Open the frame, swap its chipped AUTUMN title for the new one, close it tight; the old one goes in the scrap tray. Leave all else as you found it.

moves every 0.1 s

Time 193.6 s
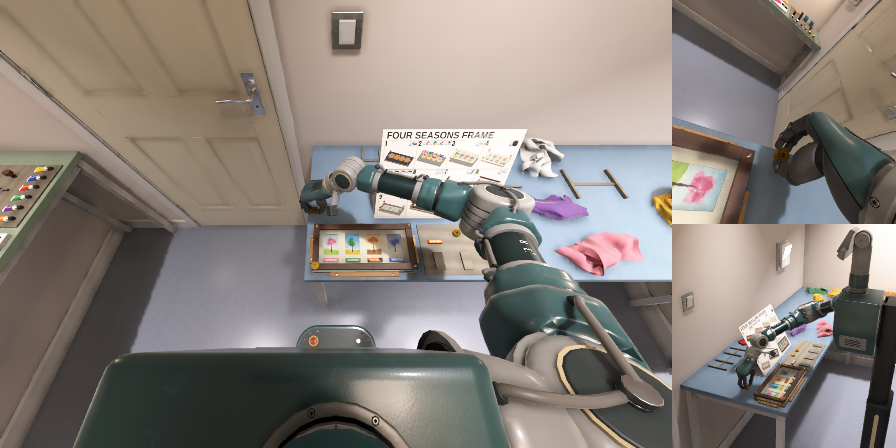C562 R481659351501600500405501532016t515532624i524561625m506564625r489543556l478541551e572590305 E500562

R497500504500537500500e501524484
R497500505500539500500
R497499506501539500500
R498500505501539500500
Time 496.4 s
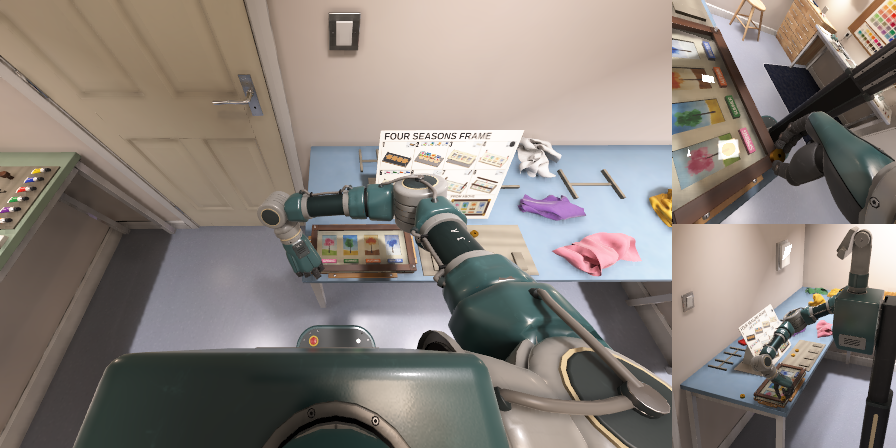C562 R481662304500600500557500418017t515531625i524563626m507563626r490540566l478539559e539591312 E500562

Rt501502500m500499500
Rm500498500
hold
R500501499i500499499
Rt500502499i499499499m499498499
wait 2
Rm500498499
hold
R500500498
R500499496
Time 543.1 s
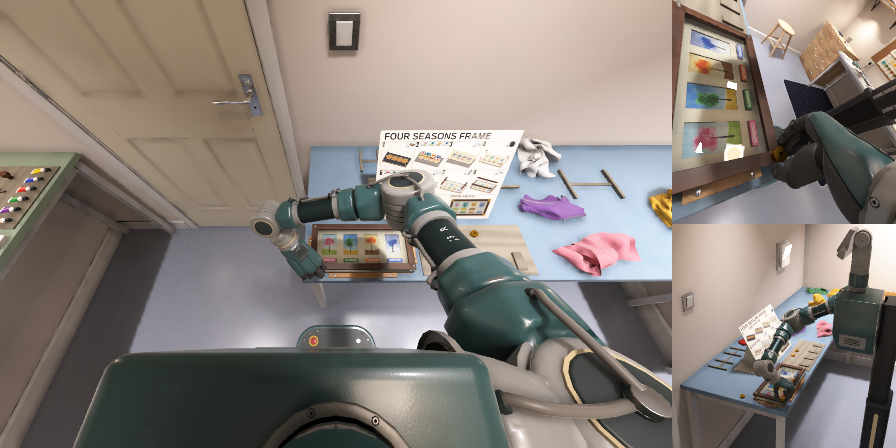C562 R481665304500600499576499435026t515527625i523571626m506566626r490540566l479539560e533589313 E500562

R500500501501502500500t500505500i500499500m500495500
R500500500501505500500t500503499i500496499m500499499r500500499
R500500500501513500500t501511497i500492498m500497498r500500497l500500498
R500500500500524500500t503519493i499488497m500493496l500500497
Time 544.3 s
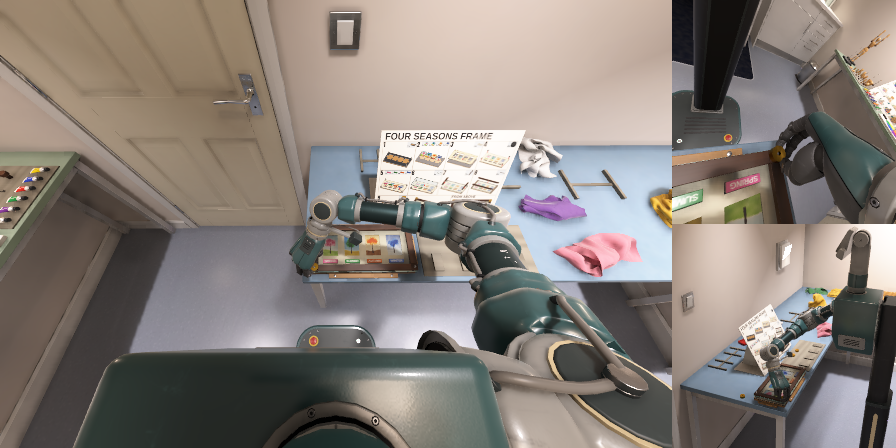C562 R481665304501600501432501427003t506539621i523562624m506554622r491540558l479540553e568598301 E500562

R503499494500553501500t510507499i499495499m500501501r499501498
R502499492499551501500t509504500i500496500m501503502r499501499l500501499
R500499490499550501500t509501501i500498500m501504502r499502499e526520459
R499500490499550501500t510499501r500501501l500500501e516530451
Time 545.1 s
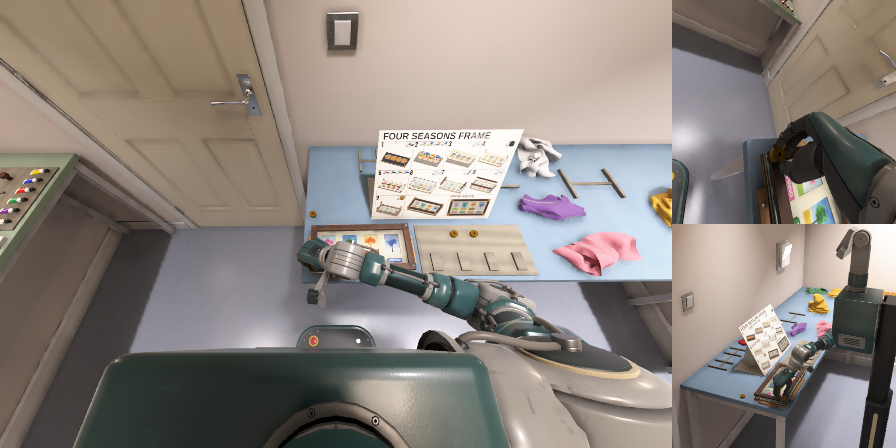C562 R481665304501600500419501558008t505536623i524563625m506556624r490541560l478540554e579619265 E500562

R492500492500553501500t510500501r500500503
R492500493500553501500t510501501m501501501l500500502e448530452
R493499496500547501500r500499502e449521464
R493500497500535501500e459513476
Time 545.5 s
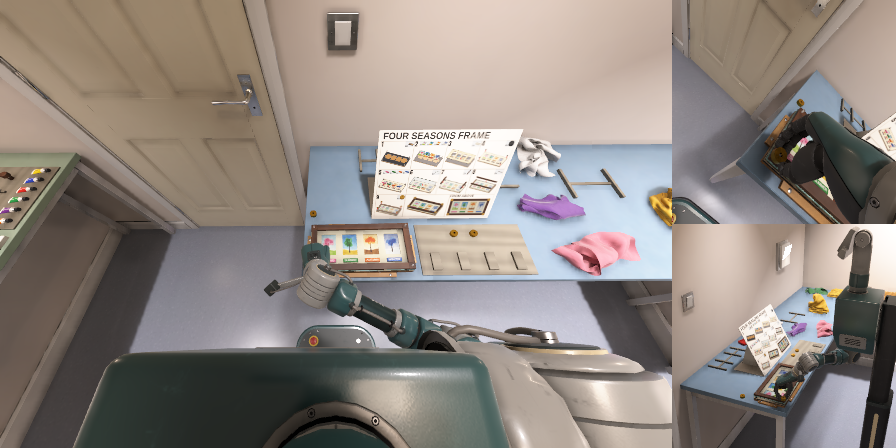C562 R481665304500600500487500599014t506533624i524563626m506560626r490540563l478540557e560631246 E500562

R494500497500521501500m500497499
R494500497500510500500r500500501l501500501
R494500497
hold
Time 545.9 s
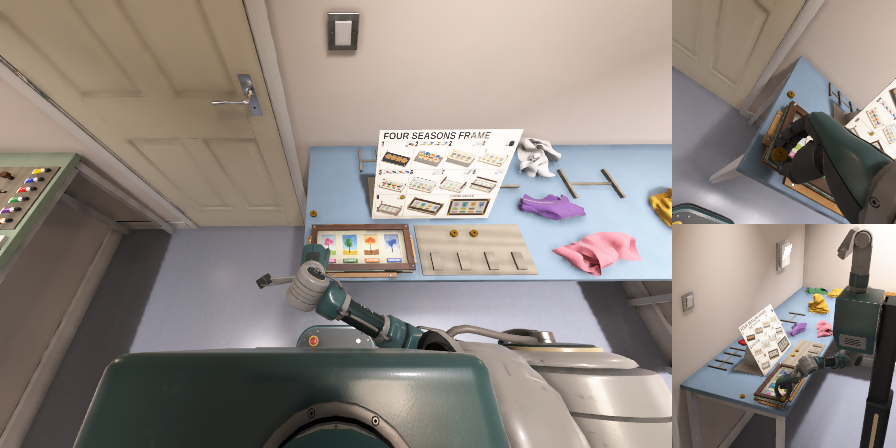C562 R480665304501600500501500600014t507533624i524564626m506560626r490540564l479540558e553633242 E500562

hold
R495500497500498501500t504502500i500498500m500498500
R495500497500495501500t501500500i500499500m500499500
R495500497499486500500t500499500i500501500m500501500
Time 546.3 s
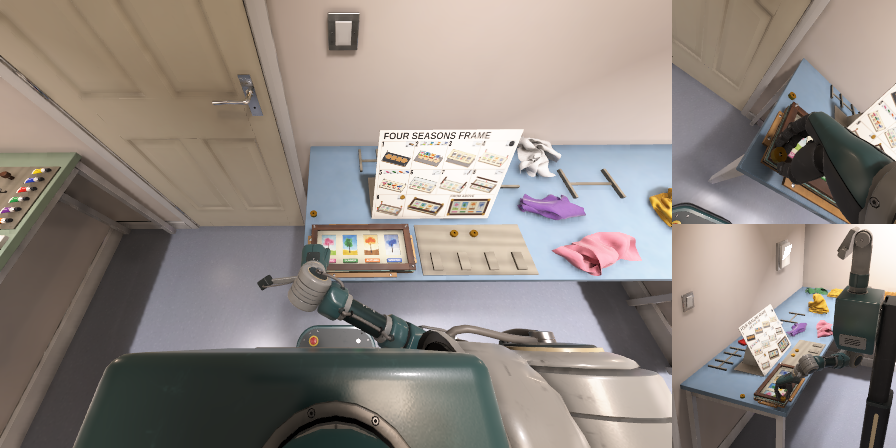C562 R481665304501600500495500600014t506532624i525564626m506560626r490540564l479540558e554633243 E500562

R496500497499475500500t500498500i500502500m500502500
R496500497500461501500t501497500i500503500m500503500e544484528
R497500496500450501500t501497500i500503500m500503500e552475541
R499501496499447500500t504492500i500507499m501508499e549468548
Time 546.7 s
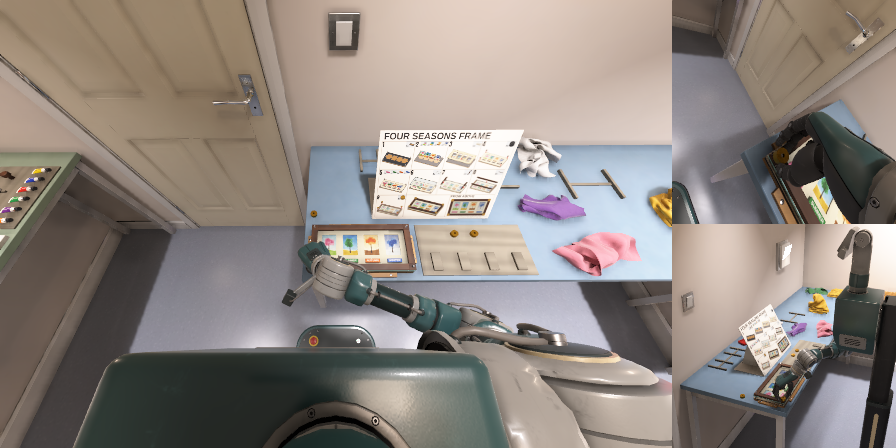C562 R480665303501600500438500579022t506529624i525567626m505564626r490540564l479540558e571627254 E500562

R500501497499447500500t506494500i499504499m501508499r500500501l500500501
R501501498499446500500t506496500i499501499m501507499
R502500499500446500500t505500500r500500502l500499501
R502500501500448500500t503501500i500498500m500499500r500500501e505462554
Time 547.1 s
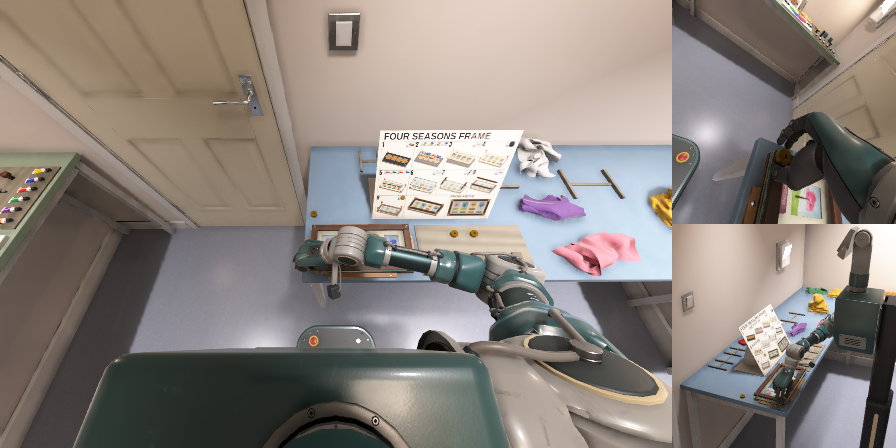C562 R481665303501600501401501510031t515524624i524570625m506572625r490540566l479539559e583610278 E500562

R501501502499449500500t502501500m500497500
R500501502499448500500e480478540
R500501502499447500500
R499502501499446500500t498499500
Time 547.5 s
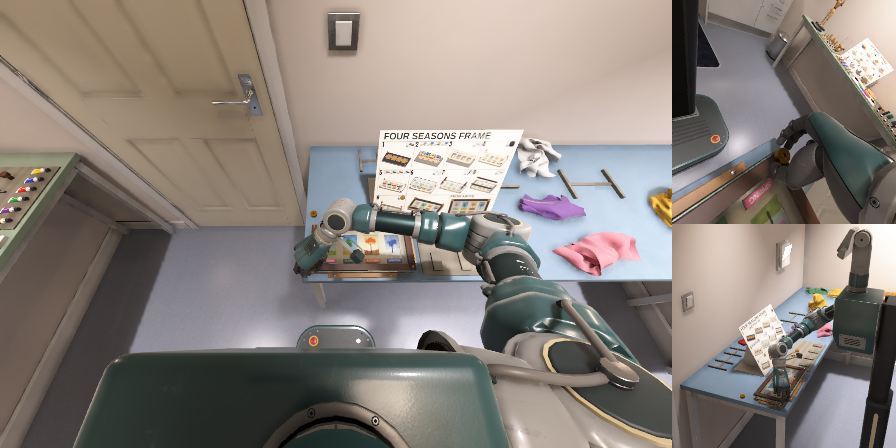C562 R482665304500600500422500438027t517526624i524569625m506569625r490540566l479539559e575600296 E500562

R499502501500446500500
R499502501500446499500t496498501
R498500500500445499500t499499500
R498499500500445499500
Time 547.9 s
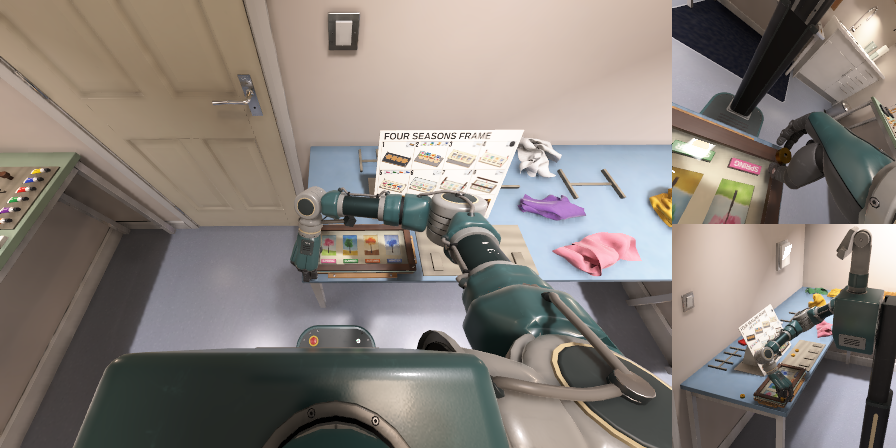C562 R482665304500600500491500400028t521525624i524569625m506569625r490540566l479539559e557596306 E500562

R496499500500446499500t495500500e451488516
R494500500500446499500t491499500e452486513
R492500499500447499500t488497501e456487509
R491499498500457500500t483494501
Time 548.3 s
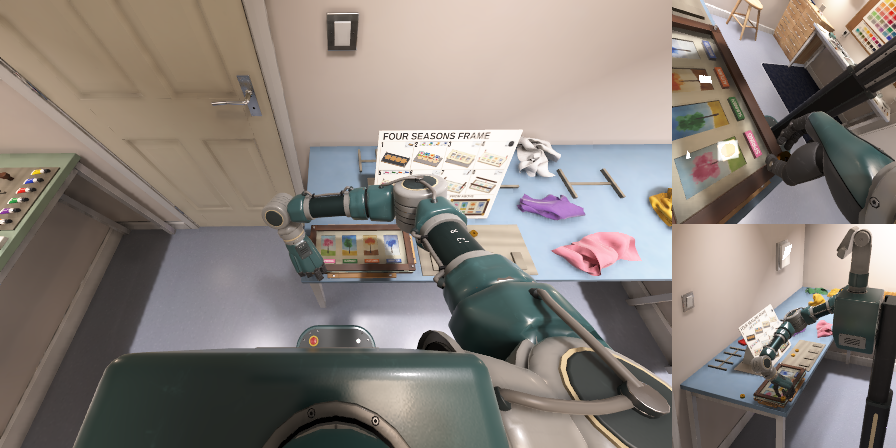C562 R481665304500600500562500421024t524531623i524571626m506569625r490540566l479539559e539591312 E500562

R491500498500470500500t479490502
R497502500501484499500t487493500
R500501501t499498500i500494499
R500500502501498500500t505501500i500493499
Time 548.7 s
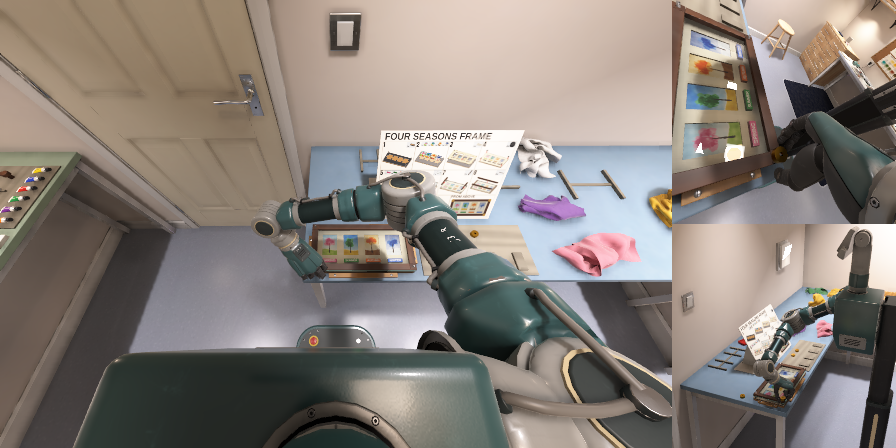C562 R481665304500600499576499435033t509523624i524572626m506569625r490540566l479539559e534590313 E500562

Rt507502500i500493499
R499500501
Rt502502500i500497499m500499500
R499500501501500500500t501505500i500499499m500496500
R499500501501501500500i500499500
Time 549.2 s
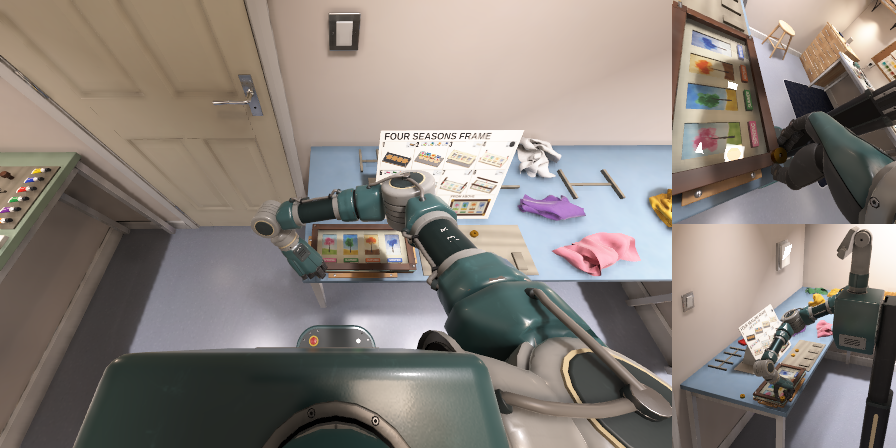C562 R481665304500600499576499436029t515526624i523572625m506568625r490540566l479539559e534589313 E500562

R499500501501503500500t500504500i501500500m500496500
R500500500501507500500t500501500i500499500m500501500
R501500500501517500500t501508498i500495499m500498499r500500499l500500499
R501500499500527500500t502517494i499491498m500494497r500500497l500500498
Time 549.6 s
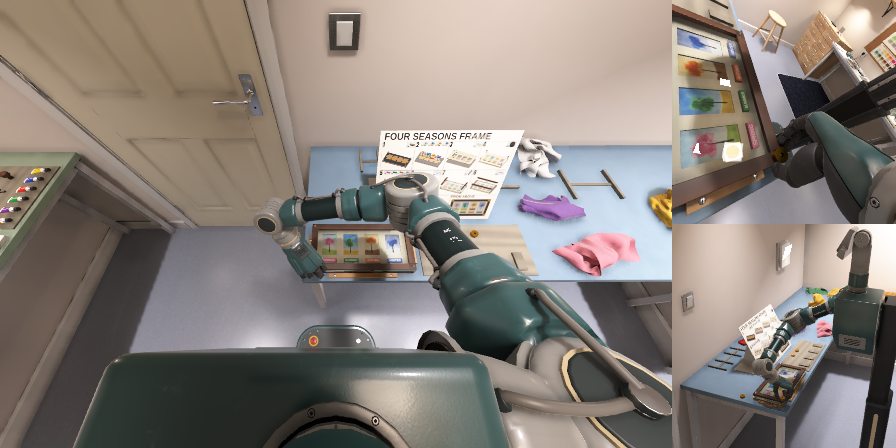C562 R481665305500600500567500426024t514529624i523571625m506565625r490540566l479539559e537591312 E500562

R501500498500538500500t503524491i499488497m499490496l501500497
R502500498500547500500r500500497l501501497e535510493
R502499497500552500500t504520493m499490496r500500497
R502499497500553500500t508519493i499493498m500489496r500500497l501501498
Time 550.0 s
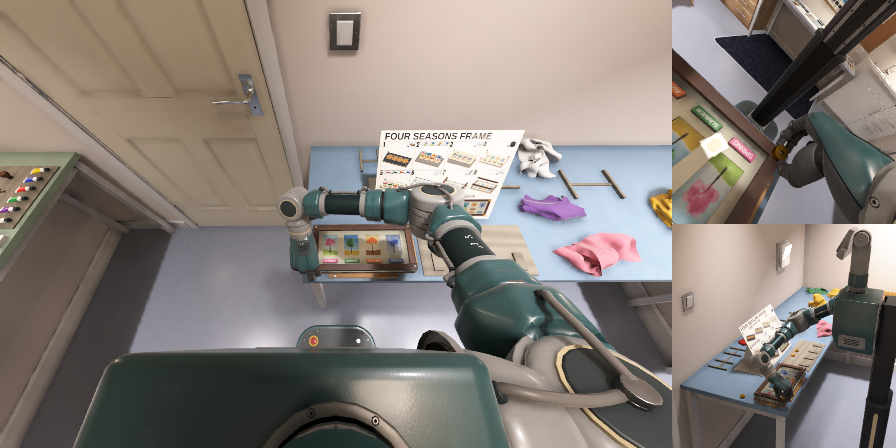C562 R481665304500600500508500400013t508535622i524565624m506561623r490540562l479540556e550595309 E500562

R503499496500553500500t511519494i499492498r500500497l500500498e548509482
R503499497500553500500t515519494i498491498m500490497r500500497l500500498e548507479
R504500496499553500500t516518494i498490497l500500498
R504500494499553500500t516517494r500501498l500501498
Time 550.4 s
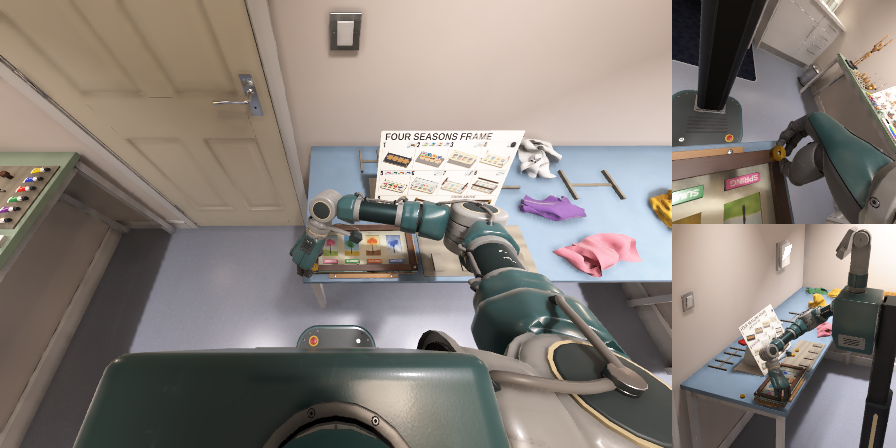C562 R481665304500600500434500424007t507538621i523563624m506557622r490540559l479540553e570599300 E500562

R503500493500552500500t516515495i499492498m500495499
R502500491500551501500t509510497i500496499m500498499r499501498l500501499
R501499490499550501500t508506499i500498500m500500501r499501499l500501499e523524456
R499499490499550501500t508502500i500499500m500502501e512533449
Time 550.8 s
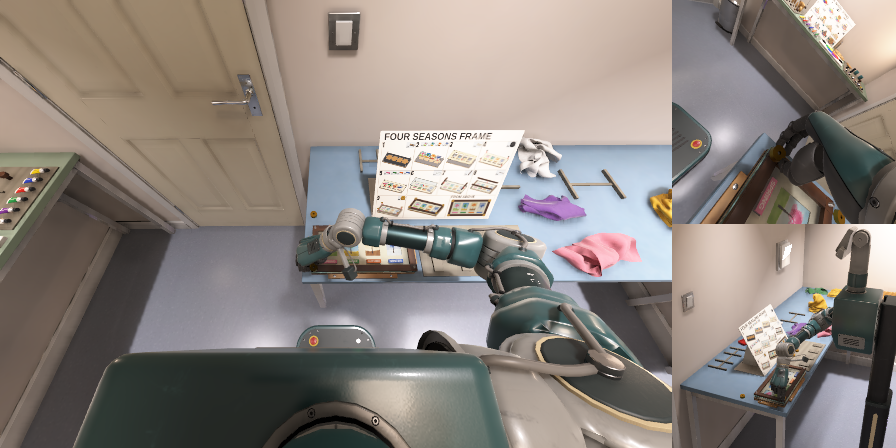C562 R482665304500600501400500491008t506537622i523564624m506558623r490541557l478541551e582605285 E500562

R497499490499551501500t509500501i500501500m500502501r500502500e501536446
R495499491499552501500t509499501r500501501l500500501
R494499493500552501500t509499501i500501500m500501500r500500502l501499502
R494500495500553500500t508504500m500499499r500499503l501499503
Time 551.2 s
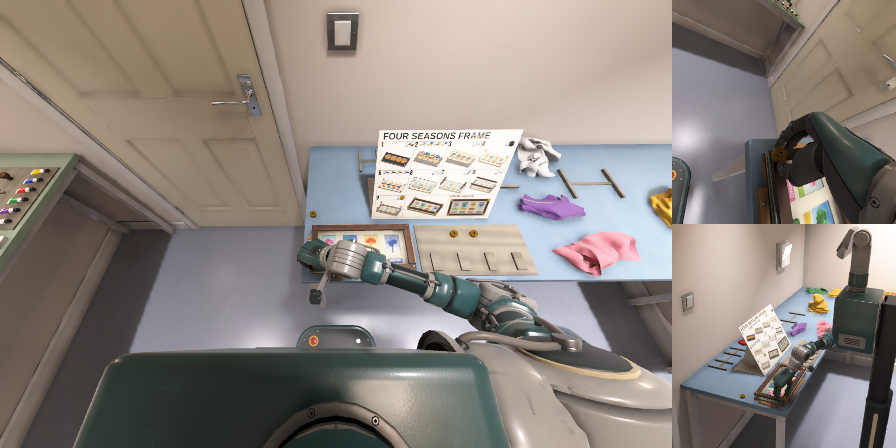C562 R481665304500600500422500563016t507533623i523566625m506561625r490542558l478541552e578620262 E500562

R494500496500553500500t508509498i500497500m500497499r500500501l501499501
R494499497500553500500t507516496i500494499m500494498e446527454
R495499498501544500500t506520493i499491497m500491496r500501498l500501498e452518467
R494499498501531500500t506518495i499492498m500492497r500501498e466510484
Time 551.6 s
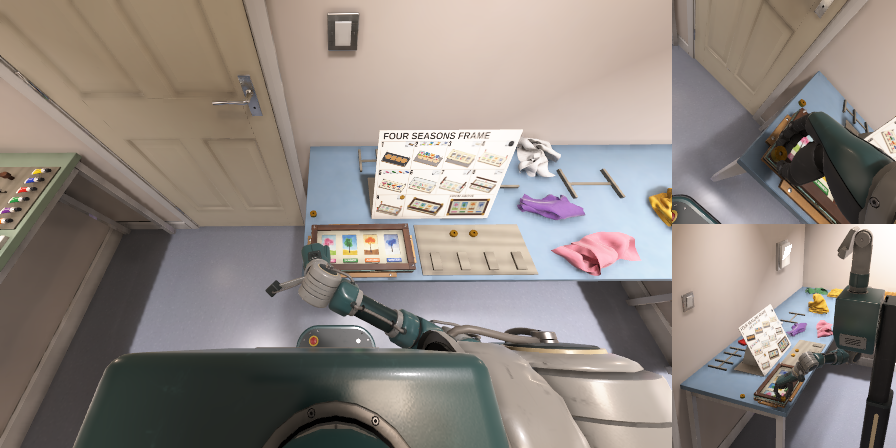C562 R481665304500600499485501599014t508534623i524565625m506561625r490542558l479541553e558632244 E500562

R495499499500517500500t506514496i499494498m500493497r500501498e482504497
R495499499500507501500t507512497i499495499m500494498e493501500
Rt507510497i499497499m500495498r500500499l500500499
Rt507507499i500498500m500496499
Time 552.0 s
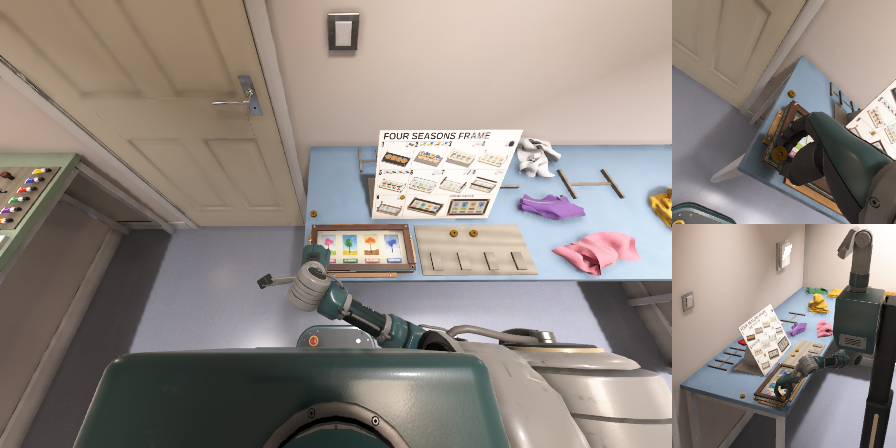C562 R481665304500600500500500600014t507534623i523565625m506561625r490543557l478542551e554633243 E500562

Rt506506499i500499500m500497499
R496499498500498500500t503503500i500499500m500499500
R497499498500496500500t500501500i500500499m500500499l500500501
R497499498500489500500t500499500i500501500m500501500
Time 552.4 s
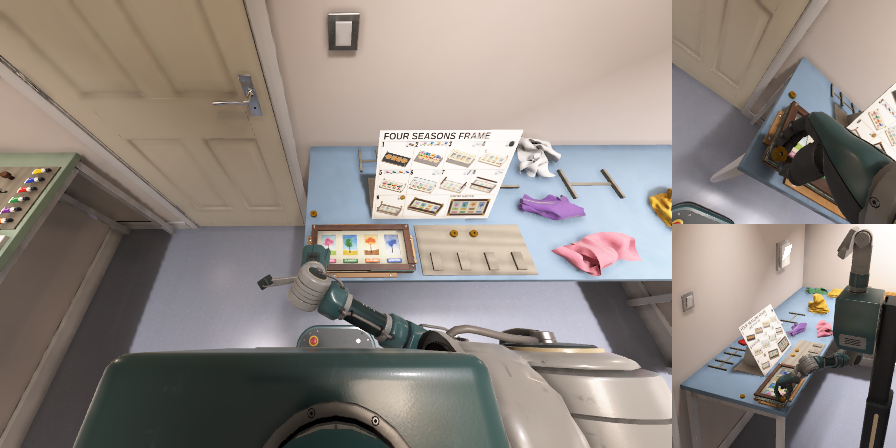C562 R481665304500600500498500600016t507533624i524566625m506562625r490543556l478541551e555633244 E500562

R497499498500479500500i500502500m500502500
R498499498500466500500t501498500i500502500m500502500
R498500498500454500500t501496500i500504500m500503500e549478537
R499500497500448500500t505493500m501505500r500500503l501498502
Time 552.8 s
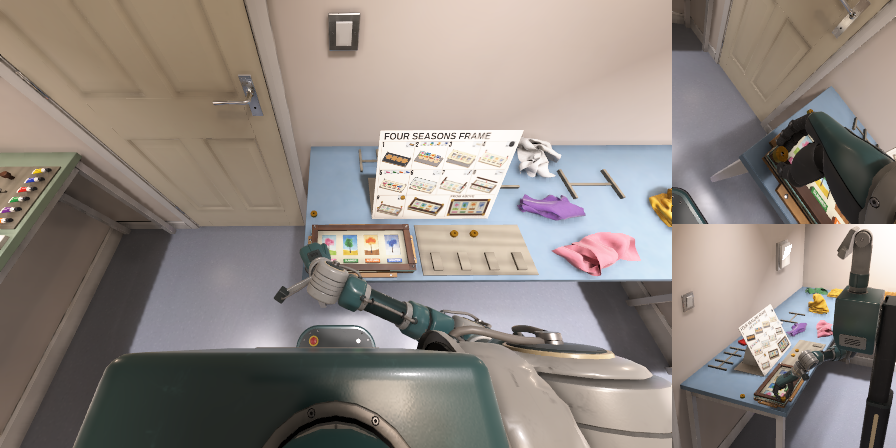C562 R481665303501600500452500587021t507530623i524568625m505566625r490543556l478542552e570627254 E500562

R501500498500446500500t506494501i500501501m501504500r500499504l500499503
R501500498499446500500t506496501i500499500m501504500r500498507l501498504
R501500499499447500500l501499505
R501500500499448500500t502500500i500499500r500499504
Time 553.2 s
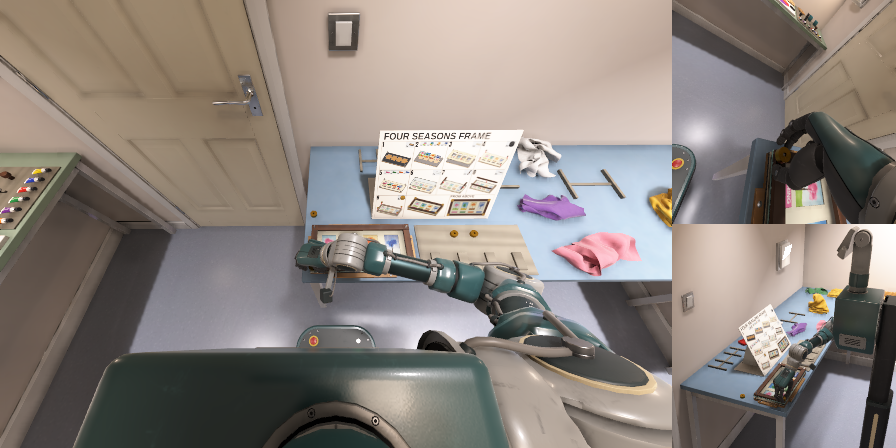C562 R481665302501600500403501526030t514525624i524569625m507570625r490541563l479539556e583611277 E500562

R502501501499449500500t501500500m500499500
R501501502499448500500r500500502l500500502e484475542
R500501502500447500500
R499502501499446500500m500499500
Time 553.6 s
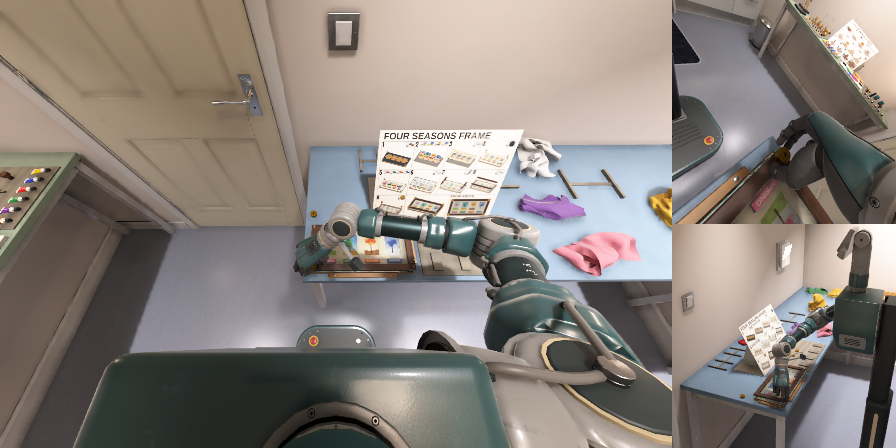C562 R482665303501600500408501460028t516526624i524569625m507570625r490541565l479539559e577599296 E500562

R499502501499446500500
R499502501500446499500
R498500500500446499500
R498500500500445499500
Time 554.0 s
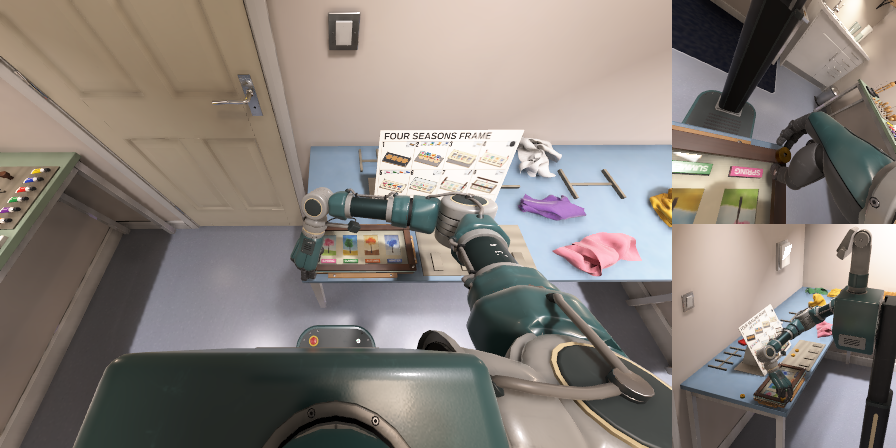C562 R482665304500600501465500406029t516525624i524569625m507569625r490541566l479539560e559596306 E500562

R497500500500445499500e450488517
R496500500500445499500t493500500
R494500499500446499500t489499500
R492500498500454499500t487496501
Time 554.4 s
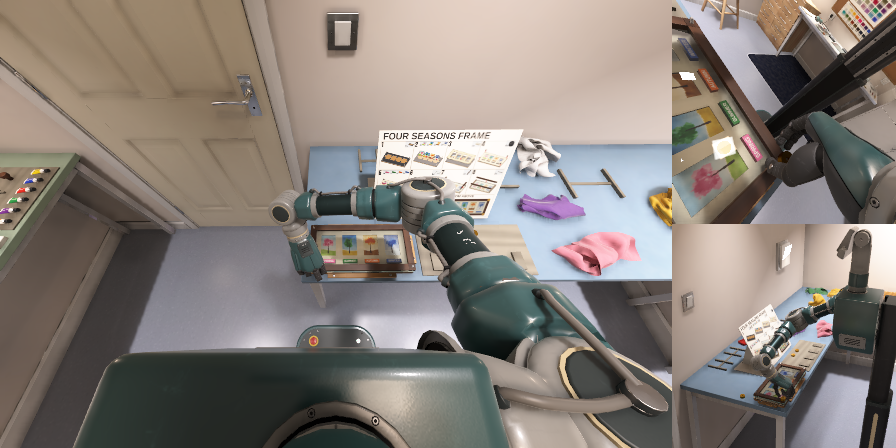C562 R483665305500600500551500414024t528530623i524569626m507569625r490541566l479539560e540591312 E500562

R491500498500466500500t483493501
R495501499500480499500t485493500
Rt488494500i500494499
R500501501501497500500t499499500i500493498
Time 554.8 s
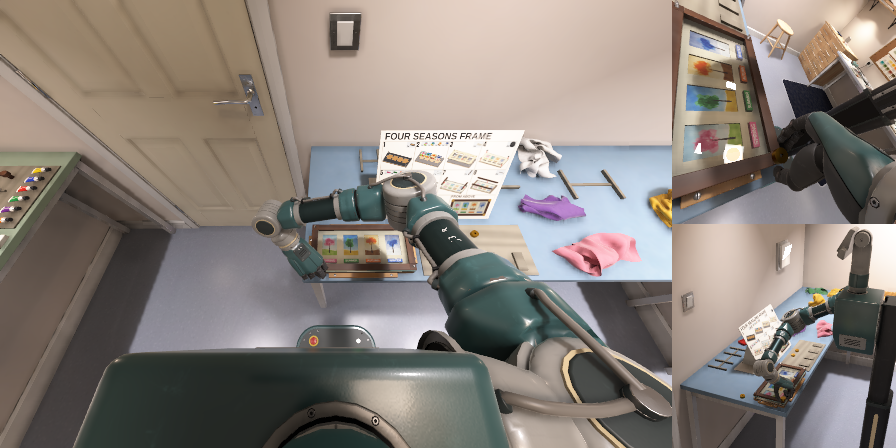C562 R482665304500600499576499435033t508523624i524574626m507569625r490541566l479539560e535590313 E500562

Rt506501500i500492498
Ri500492498
Rt504501500i500492499
Rt502503500i500498499m500496500
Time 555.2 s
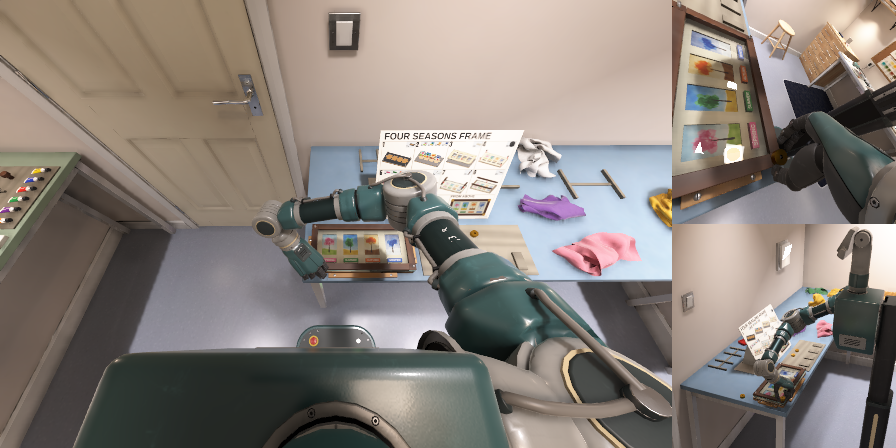C562 R482665304500600499576499435031t514524624i524571625m507569625r490541566l479539560e534590313 E500562

R498500501501500500500i499500500m500495500
R498500501501502500500t501499500i500501500m500495500
R499500500501504499500t501502500i500498500m500500499e500498501
R500500500501509500500t501510498i500493499m499497498r500500498l500500498
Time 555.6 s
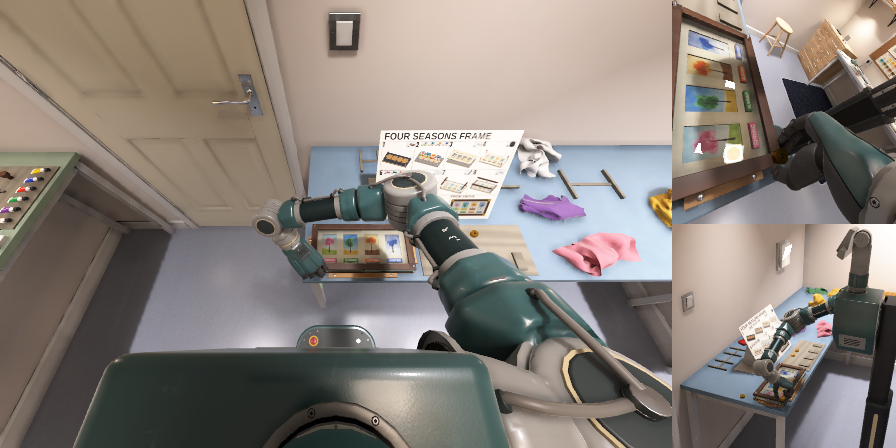C562 R482665304500600499574499433028t515525624i524573625m507564625r490541566l479539560e535589313 E500562

R500500500501519500500t502520495i499488498m499493497r500500497l501500497
R501500499500530500500t503524493i499486497m499490497
R502500498500542500500t503522492m500493497r500500497l501501497
R503500497500550500500t504523492i499491497m500490496r500500497e539510491
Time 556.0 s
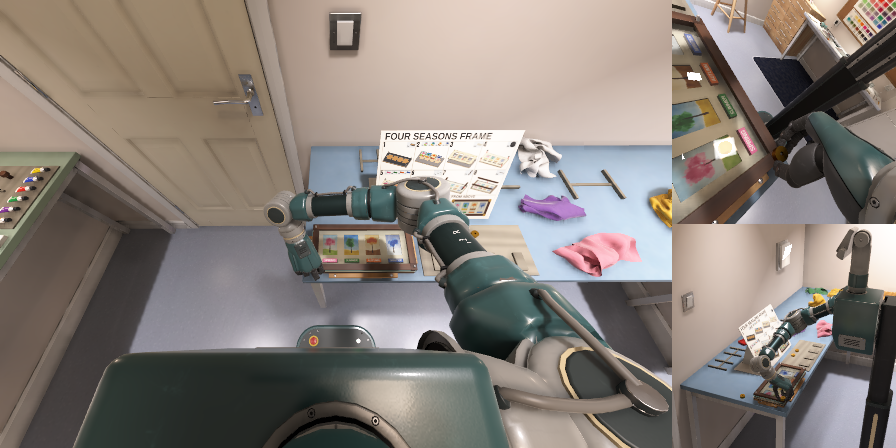C562 R482665304500600500548500412017t514531623i523565624m506562624r490541563l479539557e543592311 E500562

R503500497500552500500m500488496l500500498
R503500498500553500500t510520493i499493498r500500497l500500498
R503500497500553500500t514521493i499493499m499488495l500500498
R504500497500553500500t517520494i499492499m499487495r500501497l500501498e549507479
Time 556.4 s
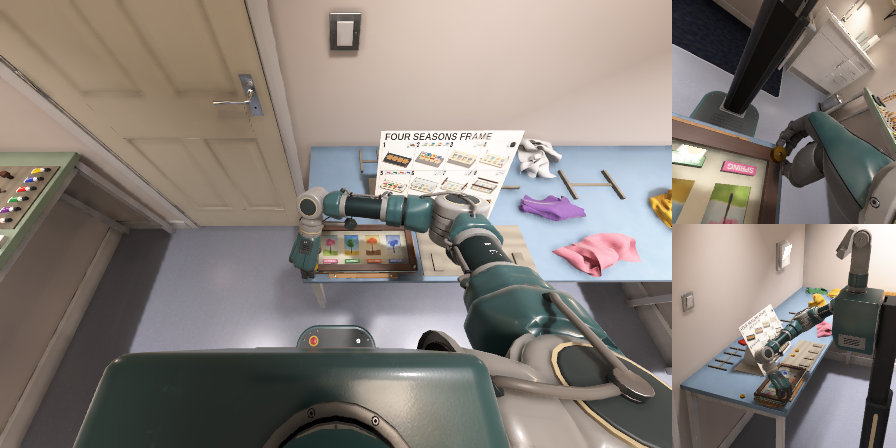C562 R481665304500600500472500404009t505537621i523563624m506557623r490540560l479540554e562597304 E500562

R506500496499553500500t518516495i499490498m500492497l500501498
R505500494499553500500t517514496i499492498m500495498r499501498
R505500492499552500500t509508498i499495498m500498499l500501499
R503500491499550500500t508504500i499497499m500501500r499501499l500501499e530517462
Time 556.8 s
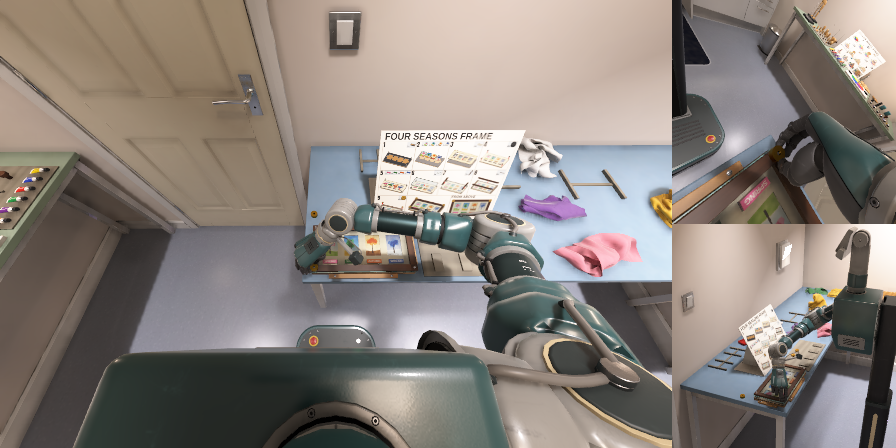C562 R482665304500600501408500461008t508537622i523564625m506556623r490542557l478541552e579600293 E500562

R501500490499550500500t508502500i500498499e520528453
R500499490499550500500t508499501i500499500m500501501r500501500l500500501e510533449
R498500491499551501500t508499501m500501501r500500502
R496500492500553501500t508499501i500499500r500499503l501499503
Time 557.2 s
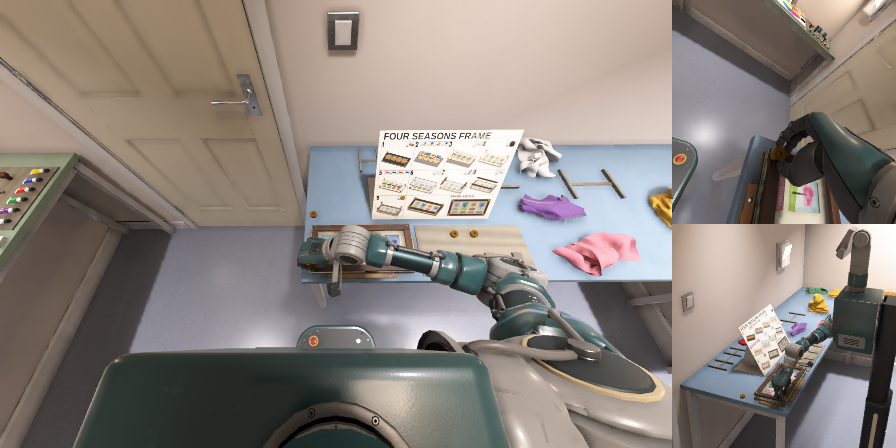C562 R482665304500600500406500534014t508533623i524565625m506560625r490542557l478541552e583613273 E500562

R495500493500553500500t507499501i500499500r500499504l501499503
R495500496500553500500t504501500l501499503
R496500498500553500500t502503500i500499500r500500502e453531451
R497500499500552500500t501506499i500498500m501495498e448525458
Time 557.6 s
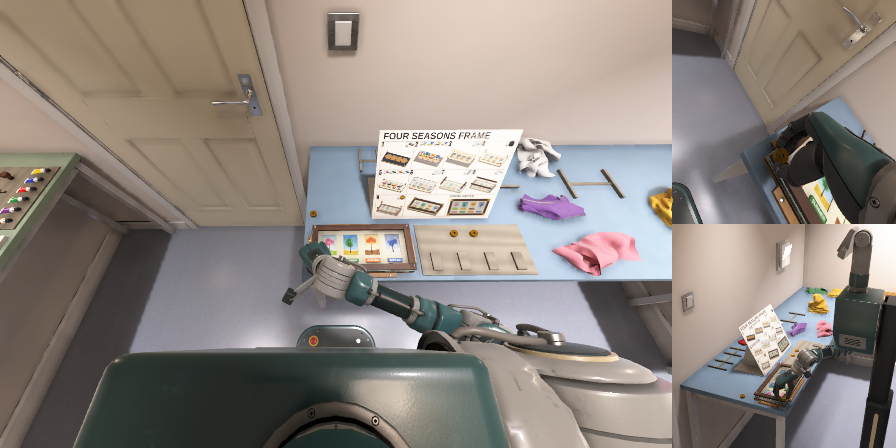C562 R480665303500600499457500590019t513530624i524564625m506564627r490541561l479540555e568628251 E500562

R498501499500541499500t500509498i500497499m500492497r500500499l500500499
R499501498500527499500t500508498i500498499m500493497r500501497l500501498
R499501498500514499500t501505499i500500499m500494498
Rt502504499i500502500r500500499
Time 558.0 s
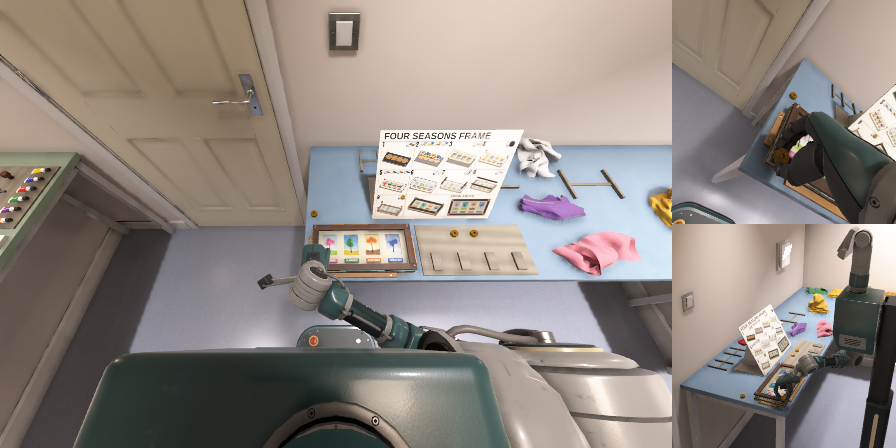C562 R481665304500600500499500600017t511531624i524562624m507565626r490542559l478541554e554633242 E500562

Rt501505499i500501501m500493498l501499500
Rt500509498i500498500m499491497
R499501498500500500500t500508498m499492498r500500499l500500499
R499501499500498500500t500502499i500500499m500497499l500501500
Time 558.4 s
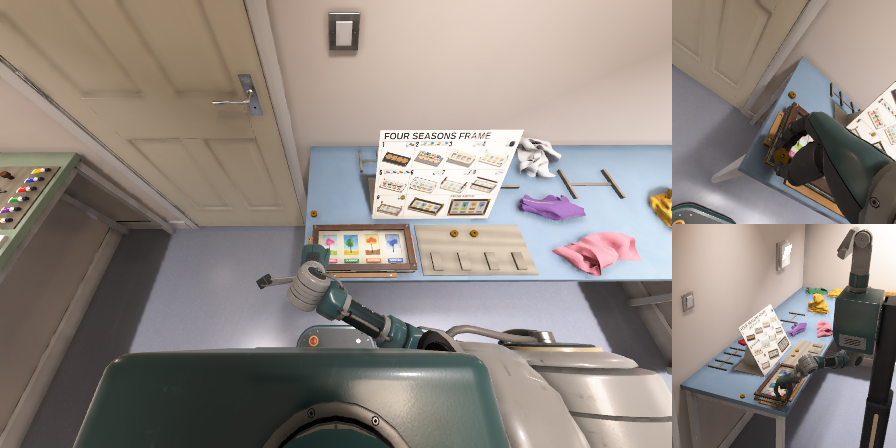C562 R481665304500600500500500600017t511531624i524561624m507565626r490541559l479540554e554633242 E500562

R499501499500495500500t501499500i500502500m500501500r500501500
R499501499500486500500t501498500i500503500m500502500r500500501
R500500498500475500500t500498500i500503500m500502500e530491517
R500500498500463500500t500497500i500504500m501503500
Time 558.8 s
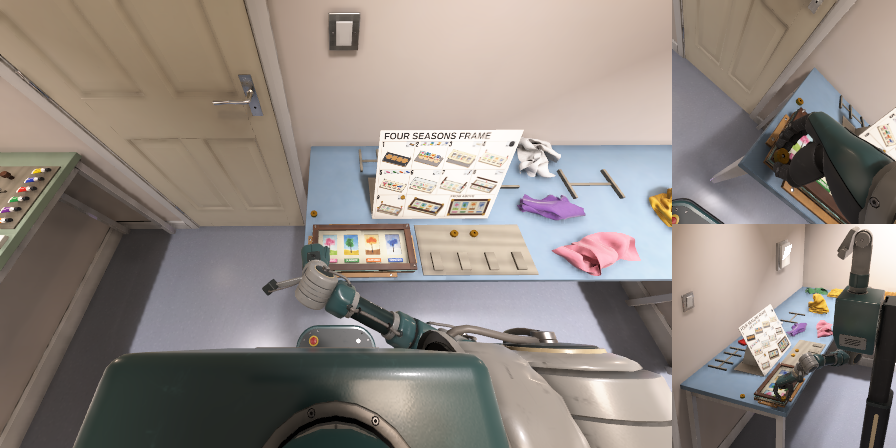C562 R481665303500600500479500598021t512529624i524564624m507566626r490542559l478541554e561631246 E500562

R500500499500455500500t500496500i500504500m501505500
R500501499500451500500i500501500e546471546
R500500499500452500500t500498500i500499500m500505501
R501500499500462500500
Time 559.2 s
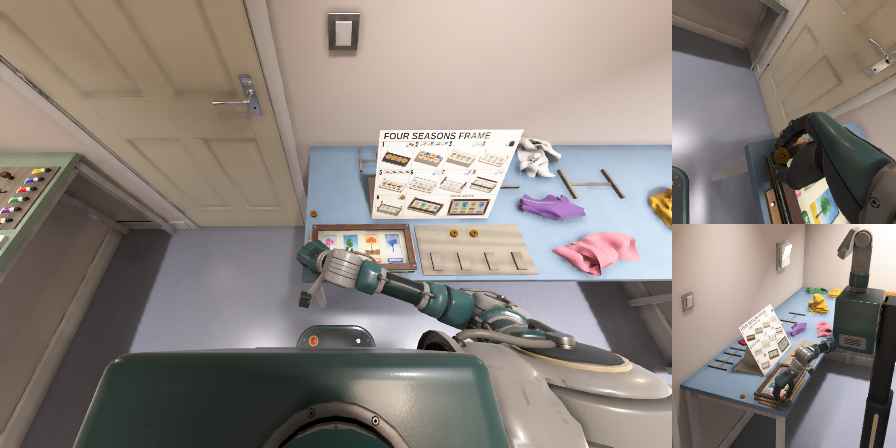C562 R481665303501600500421500561028t512525624i524566624m507569626r490542559l478541554e579620264 E500562

R500500499499474500500
R499499499499486501500t501499500i500501500m500500499r500500502l500500502
Ri500501501m499498499
Rt502500500i500502501r500500503
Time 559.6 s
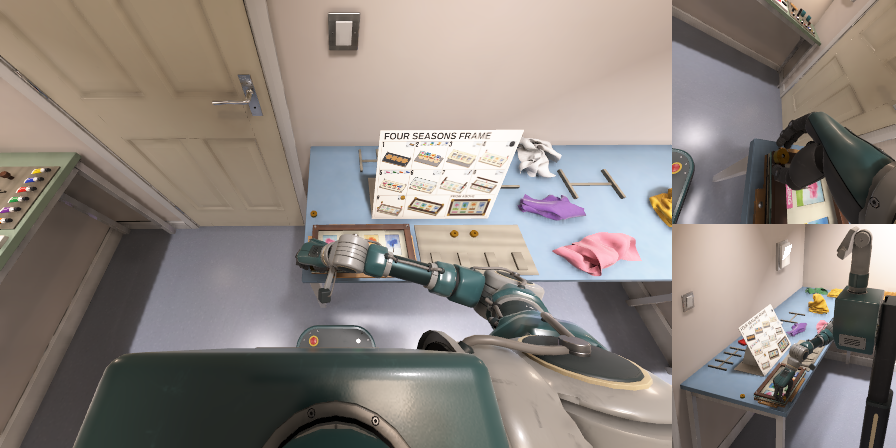C562 R481665303500600500409500540029t513524624i524567624m507571626r490541561l478541555e583614271 E500562

Ri500502501m499498500l500500502
Rt502503500i500499500m500496499r500499504l501498504
Rt501505500i500496500m500494499
R499500499500502500500t501505500i500495500m500494500r500499503
